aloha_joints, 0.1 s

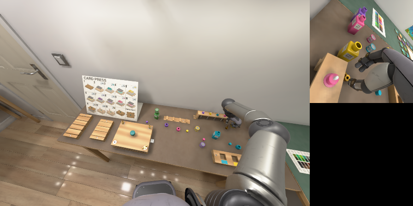R joints 90 57 47 51 85 74 -52, 444 -561 855, 6 -2 -100, -60 -80 -2, 25, tips 13 21 104, 20 58 105, 6 58 105, -8 34 55. Torso joints 822. Base. Head -5 49. Camera 129 -10 1492, 66 -6 -75, -9 -100 0
[1.574, 0.991, 0.814, 0.888, 1.484, 1.291, -0.903, 0.31, 0.013, 0.021, 0.104, 0.020, 0.058, 0.105, 0.006, 0.058, 0.105, -0.008, 0.034, 0.055, 0.822, 0.000, 0.000, 0.000, -0.088, 0.850]

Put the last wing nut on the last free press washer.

[1.563, 0.988, 0.813, 0.886, 1.485, 1.281, -0.896, 0.31, 0.013, 0.020, 0.104, 0.020, 0.058, 0.106, 0.005, 0.058, 0.105, -0.008, 0.034, 0.055, 0.822, 0.000, 0.000, 0.000, -0.087, 0.850]
